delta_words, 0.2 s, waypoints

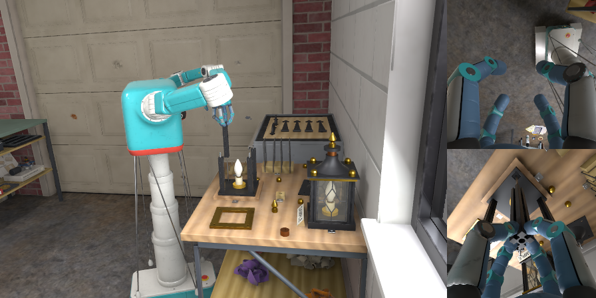R -15 353 1499, 11 99 -6, 97 -12 -22, 12, tips 0 -12 122, 12 0 122, 0 13 121, -13 0 123. L -96 389 2068, 0 100 1, 77 1 -64, 50, tips 0 31 124, 32 0 123, 0 -32 123, -32 0 123. Base. Camera 645, -2 30 95, 100 6 0

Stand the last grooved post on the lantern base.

R down 34 near 1 tipaway 0 close 11t502527480i465504468m506467474r533504474 L right 0 open 1t500501499i500500500m500500500r500500500 B500500500
